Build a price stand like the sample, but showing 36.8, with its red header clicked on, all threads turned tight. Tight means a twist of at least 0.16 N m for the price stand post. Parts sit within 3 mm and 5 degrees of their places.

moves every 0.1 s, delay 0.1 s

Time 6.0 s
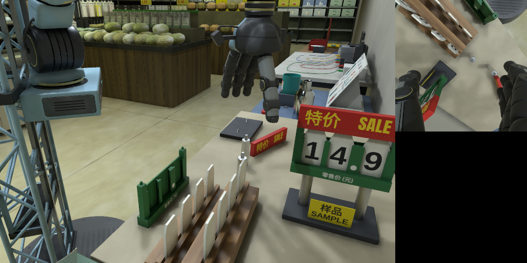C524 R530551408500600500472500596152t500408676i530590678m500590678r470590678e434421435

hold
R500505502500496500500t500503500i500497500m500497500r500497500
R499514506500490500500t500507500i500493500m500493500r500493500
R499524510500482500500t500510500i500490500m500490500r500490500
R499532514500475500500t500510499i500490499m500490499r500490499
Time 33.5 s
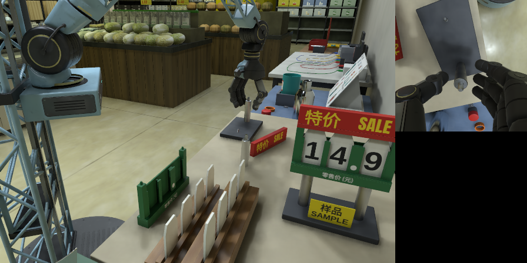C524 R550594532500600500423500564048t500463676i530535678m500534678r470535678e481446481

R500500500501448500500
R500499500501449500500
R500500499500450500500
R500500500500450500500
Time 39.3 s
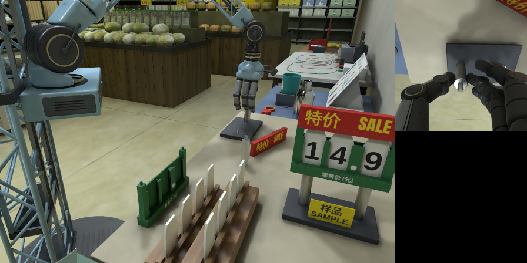C524 R551594531500600500447500415019t500477676i530534678m500519680r470535678e461452538

R499502501500536500500e494512519
R499501501500516500500
R499501501500503500500
hold
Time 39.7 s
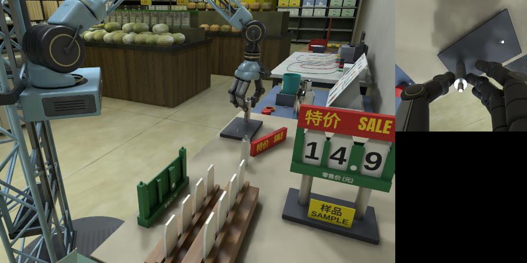C524 R551594531500600500413500451019t500477676i530534678m500519680r470535678e459456546

Rt500501500m500495498
R499502500500497500500t500501500m500498499
R499501500500494500500t500501500m500499500
R499501500500480500500t500500499i500501500m500499500r500501500
R499501500501463500500m500501500
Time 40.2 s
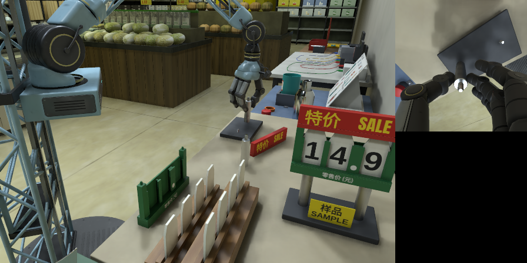C524 R551594531500600500413500450021t500476676i530534678m500520680r470535678e459456545

R500501500501453500500t500499500i500502500r500502500
R500500500501450500500t500498500i500503500m500502500r500503500
R500500500500449500500t500493500i500506500m500505499r500506500
R500499500500448499500t500491500i500504500m500507499r500504500
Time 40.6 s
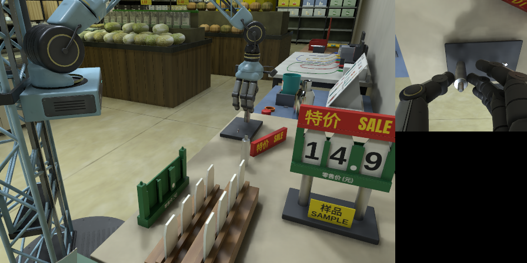C524 R551595532500600500458500409024t500474676i530536678m500522680r470537678e461452537

R500499500501448499500t500493500i500501500m500508499r500501500
R500499500501448500500i500499500m500507499r500499500
R500499499500448500500t500499500i500498500m500504499r500498500
R500499500500448500500i500497500r500497500
